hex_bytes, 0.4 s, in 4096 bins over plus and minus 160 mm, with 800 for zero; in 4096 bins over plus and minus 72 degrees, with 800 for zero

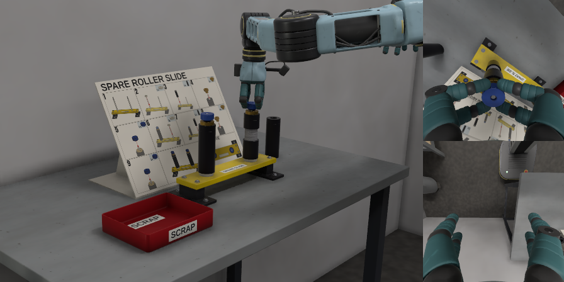R 586 207 1854, 0 100 0, -67 0 -74, 112, tips 19 -66 131, 19 66 131, -19 66 131, -19 -66 131. L 111 341 1528, 0 100 0, -15 0 -99, 7, tips 19 12 108, 19 -11 108, -19 -11 107, -19 11 107. Base. Camera 523, 0 27 96, 100 -2 0

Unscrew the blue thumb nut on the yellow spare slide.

8058017FE8008008000008008008008008008008008008008008008007FE8037FC800800800C8E8008428118007AF81480079F80C800848812800800800
